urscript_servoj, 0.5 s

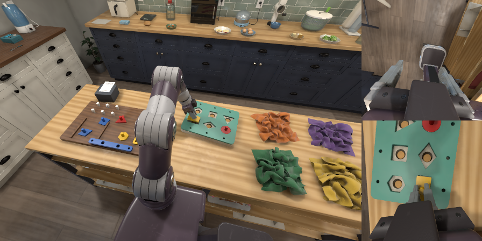R joints 87 35 30 74 -36 44 112, -4 -655 82, -40 -5 -91, -14 99 0, 15. L joints 10 -1 17 128 0 36 -10, 316 231 187, 0 0 -100, 0 -100 0, 94. Torso joints 722. Base. Head -78 51. Camera -44 -76 752, 13 -61 -78, -98 -21 0
servoj([1.5132, 0.6185, 0.5215, 1.2936, -0.6212, 0.7753, 1.9574]) # right
rq_move(216) # right
servoj([0.1689, -0.0195, 0.2887, 2.2427, 0.0019, 0.6309, -0.1705]) # left
rq_move(0) # left
set_torso([0.722])
set_base([0.000, 0.000, 0.0000])
set_head([-1.3626, 0.8957])

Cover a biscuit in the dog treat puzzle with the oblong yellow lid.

servoj([1.5124, 0.6292, 0.5381, 1.2937, -0.6378, 0.7537, 1.9811]) # right
rq_move(234) # right
